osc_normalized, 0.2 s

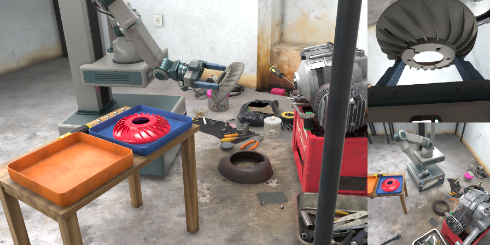R 500 -224 497, 99 -7 -10, 10 93 37, 96. Base. Camera 746 -1589 952, -25 87 -42, 97 25 -6

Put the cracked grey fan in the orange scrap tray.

[-0.160, -0.255, 0.161, 0.032, 0.177, -0.075, -0.56, 0.000, 0.000, 0.000]
